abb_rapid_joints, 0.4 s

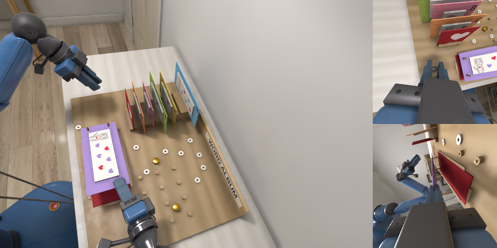R joints 9 6 91 81 -113 6, 425 -66 92, -21 96 -20, 0 -21 -98, 1. L joints 27 -9 141 25 -105 -34, 416 281 123, 54 -19 -82, -34 -94 0, 17. Torso joints 623. Base. Camera 444 -284 692, 30 49 -82, 93 -34 14
T_ROB_R: MoveAbsJ [9.3,6.5,91.4,80.6,-112.8,6.3], vmax, fine, tool0;
T_ROB_R: g_MoveTo 0.9;
T_ROB_L: MoveAbsJ [26.7,-9.0,140.7,25.3,-104.6,-34.2], vmax, fine, tool0;
T_ROB_L: g_MoveTo 16.6;
Set_torso [623.1];
Set_base [0.0,0.0,0.0];

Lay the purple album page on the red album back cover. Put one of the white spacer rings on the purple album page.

T_ROB_R: MoveAbsJ [9.2,6.6,86.3,78.5,-111.8,0.9], vmax, fine, tool0;
T_ROB_R: g_MoveTo 0.0;
T_ROB_L: g_MoveTo 0.1;
Set_base [0.1,-0.1,0.0];
